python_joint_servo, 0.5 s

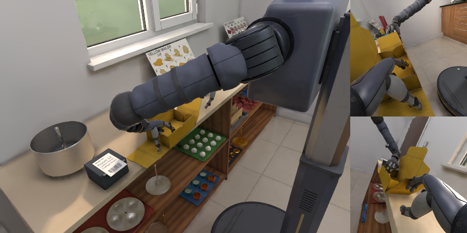R joints 9 38 -22 80 120 -59 -83, 468 -178 849, 7 64 -76, 43 67 60, 46, tips 16 18 124, 24 79 125, 7 79 125, -10 41 65, -21 39 59. L joints 63 35 -104 64 -33 59 94, 457 133 816, -37 -22 -91, -5 98 -21, 96, tips 15 12 123, 24 -106 124, 6 -106 125, -10 -40 66, -23 -38 60. Torso joints 776. Base. Camera -120 715 1433, 56 -64 -52, -78 -62 -8
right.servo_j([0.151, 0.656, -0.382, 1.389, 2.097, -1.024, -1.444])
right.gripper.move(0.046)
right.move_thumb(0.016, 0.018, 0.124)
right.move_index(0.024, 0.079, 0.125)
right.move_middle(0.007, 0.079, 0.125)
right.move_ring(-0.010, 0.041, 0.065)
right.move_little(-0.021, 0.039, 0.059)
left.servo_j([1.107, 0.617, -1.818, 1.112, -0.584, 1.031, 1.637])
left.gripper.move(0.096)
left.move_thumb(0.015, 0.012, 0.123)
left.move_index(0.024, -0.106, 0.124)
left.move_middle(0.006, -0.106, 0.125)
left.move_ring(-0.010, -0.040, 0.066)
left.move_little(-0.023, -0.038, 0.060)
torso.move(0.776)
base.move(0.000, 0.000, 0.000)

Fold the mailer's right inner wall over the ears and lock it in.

right.servo_j([0.219, 0.692, -0.473, 1.493, 1.994, -0.966, -1.379])
right.gripper.move(0.042)
right.move_thumb(0.015, 0.018, 0.125)
right.move_index(0.024, 0.076, 0.126)
right.move_middle(0.006, 0.076, 0.126)
left.servo_j([1.087, 0.600, -1.823, 1.072, -0.575, 1.058, 1.634])
left.move_middle(0.007, -0.106, 0.125)
left.move_ring(-0.010, -0.040, 0.069)
left.move_little(-0.024, -0.038, 0.062)
